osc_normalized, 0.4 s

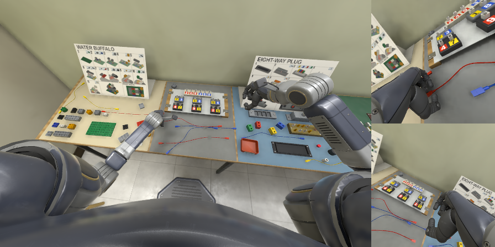R 472 -210 294, 0 26 -97, 100 0 0, 12, tips 17 28 106, 18 66 108, 6 43 75, -10 40 66, -21 39 60. L 512 198 -1, 0 0 -100, -97 -23 0, 8, tips 18 -30 106, 18 -63 108, 6 -43 74, -10 -40 66, -21 -39 60. Base. Camera 99 6 732, 49 5 -87, 9 -100 0

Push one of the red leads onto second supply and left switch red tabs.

[0.000, 0.000, 0.000, 0.000, 0.000, 0.000, 0.74, 0.000, 0.000, 0.000, 0.000, 0.000, 0.000, 0.000, 0.000, 0.000, 0.000, 0.000, 0.000, 0.000, 0.000, 0.000, -0.001, 0.003, -0.014, 0.000, 0.000, 0.000, 0.84, 0.000, 0.000, 0.000, 0.000, 0.000, 0.000, 0.000, 0.000, 0.000, 0.000, 0.000, 0.000, 0.000, 0.000, 0.000, 0.000, 0.000, 0.000]
